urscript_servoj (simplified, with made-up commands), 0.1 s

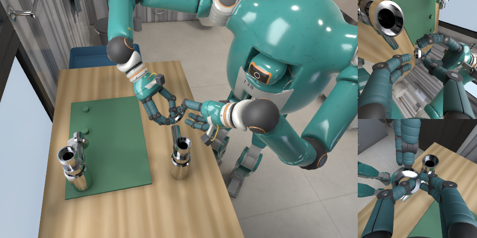R joints 80 85 -62 107 -45 56 -155, 472 -172 969, 1 75 -67, 100 -1 0, 6, tips 0 -11 145, 12 11 146, -12 11 146. L joints 71 10 -16 97 -110 95 -9, 455 -130 998, -10 -77 -63, 27 -63 73, 24, tips 0 21 146, 12 -20 147, -12 -20 147. Torso joints 433. Base. Camera 853 57 1508, -56 -30 -77, -55 83 7
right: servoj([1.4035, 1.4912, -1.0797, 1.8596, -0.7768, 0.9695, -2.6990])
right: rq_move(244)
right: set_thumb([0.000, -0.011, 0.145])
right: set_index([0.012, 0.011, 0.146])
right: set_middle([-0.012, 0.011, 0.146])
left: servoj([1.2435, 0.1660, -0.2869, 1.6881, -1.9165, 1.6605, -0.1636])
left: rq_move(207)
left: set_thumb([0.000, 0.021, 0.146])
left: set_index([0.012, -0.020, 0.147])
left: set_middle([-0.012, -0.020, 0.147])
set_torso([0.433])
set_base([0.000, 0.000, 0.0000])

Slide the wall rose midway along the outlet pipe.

right: rq_move(255)
right: set_thumb([0.000, 0.001, 0.139])
right: set_index([0.012, 0.000, 0.141])
right: set_middle([-0.012, 0.001, 0.142])
left: servoj([1.2367, 0.1521, -0.3073, 1.6749, -1.9358, 1.6370, -0.1714])
left: rq_move(206)
